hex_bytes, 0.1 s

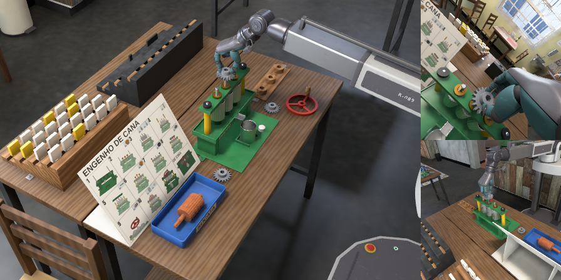R 52 1024 1383, 1 100 1, -93 1 37, 21, tips 15 30 122, 25 67 123, 6 65 123, -8 28 65, -17 31 56. Base. Camera 1324, 0 70 71, 100 0 0

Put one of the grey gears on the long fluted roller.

8097FC84E81B7F3800EDD800800800800800800800800800800800800800800800800800800
